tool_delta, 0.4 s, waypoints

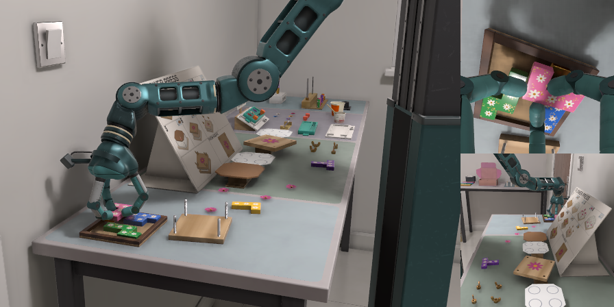R -235 424 988, 0 100 -1, 46 1 89, 25, tips 0 -21 136, 19 11 137, -17 10 137. Base. Camera 449, 0 28 96, 100 -1 0

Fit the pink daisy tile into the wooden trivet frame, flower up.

R501500507499500500485t500509494i484493490m514493491 B500500500
